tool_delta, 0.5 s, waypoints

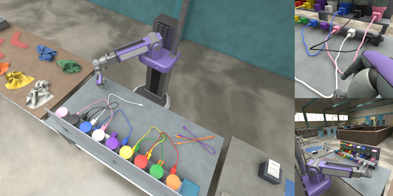R -311 1211 929, 54 83 -15, -35 6 -94, 9, tips 15 28 122, 15 67 123, 6 36 87, -8 32 79, -18 32 70. Base. Camera 1309, 5 83 56, 100 -6 0

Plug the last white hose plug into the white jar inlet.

R499497502503500498501t500500500i500500500m500500501r500500500l500500500 B500500500
